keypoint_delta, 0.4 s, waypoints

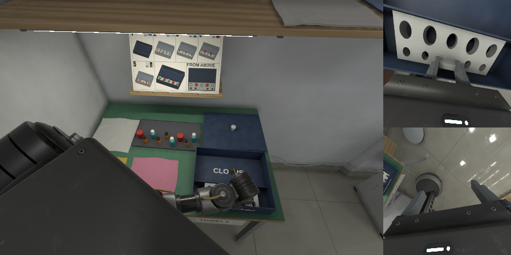R 622 420 -70, 0 100 0, 79 0 -61, 110. L 168 772 246, 0 99 10, 100 1 -9, 35. Base. Head 38 50. Camera 830, 0 77 64, 100 0 0

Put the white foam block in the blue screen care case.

R500500500 L500511500496500501505500500 B500500500
